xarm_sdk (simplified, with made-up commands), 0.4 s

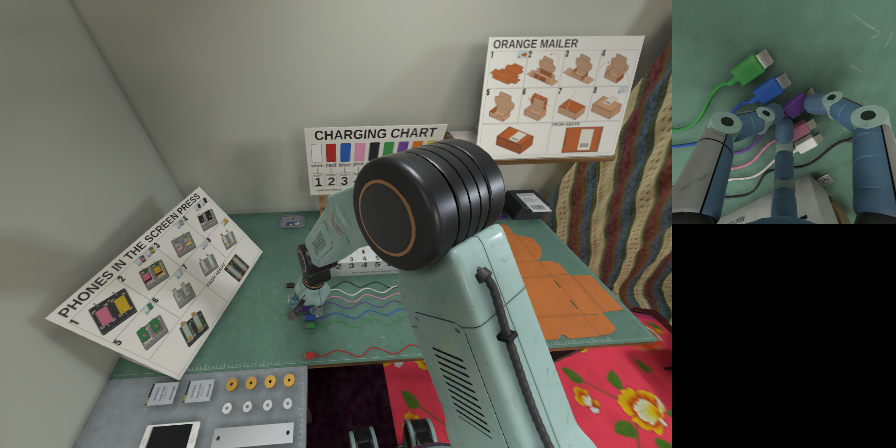R 390 239 16, 2 14 -99, 91 41 8, 16, tips 0 -9 146, 26 15 146, -8 5 146. Base. Camera 55 200 695, 70 -8 -71, -12 -99 0
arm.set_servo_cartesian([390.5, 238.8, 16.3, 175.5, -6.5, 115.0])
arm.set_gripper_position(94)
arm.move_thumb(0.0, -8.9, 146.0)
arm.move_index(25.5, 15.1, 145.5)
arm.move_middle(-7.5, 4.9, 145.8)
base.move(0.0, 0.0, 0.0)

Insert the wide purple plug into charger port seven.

arm.set_servo_cartesian([390.7, 241.3, 20.0, 175.6, -6.4, 114.9])
arm.set_gripper_position(5)
arm.move_thumb(0.0, -0.8, 142.5)
arm.move_index(17.5, 9.9, 143.2)
arm.move_middle(1.5, -1.5, 140.2)
